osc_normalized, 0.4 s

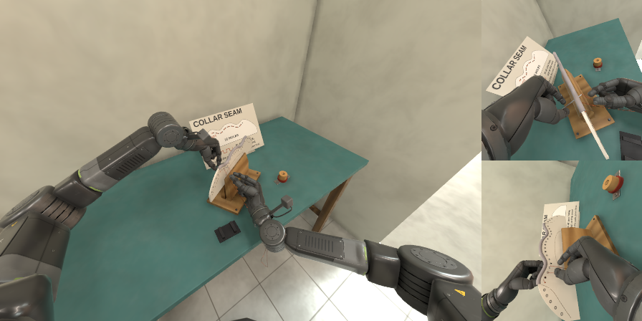R 514 153 157, 30 90 32, 91 -17 -37, 1, tips 15 36 124, 16 59 126, 6 43 75, -10 40 66, -21 39 60. L 537 227 174, -3 -22 -97, -98 20 -1, 2, tips 15 -35 125, 16 -59 126, 6 -44 74, -10 -40 66, -22 -39 59. Base. Head 14 35. Camera 122 24 578, 73 20 -65, 25 -97 -2

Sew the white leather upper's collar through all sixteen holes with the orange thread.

[0.000, 0.000, 0.000, 0.000, 0.000, 0.000, 0.99, 0.000, 0.000, 0.000, 0.000, 0.000, 0.000, 0.000, 0.000, 0.000, 0.000, 0.000, 0.000, 0.000, 0.000, 0.000, -0.016, -0.082, 0.015, 0.168, -0.038, 0.010, 0.96, 0.000, 0.000, 0.000, 0.000, 0.000, 0.000, 0.000, 0.000, 0.000, 0.000, 0.000, 0.000, 0.000, 0.000, 0.000, 0.000, 0.000, 0.000, 0.000, 0.000]
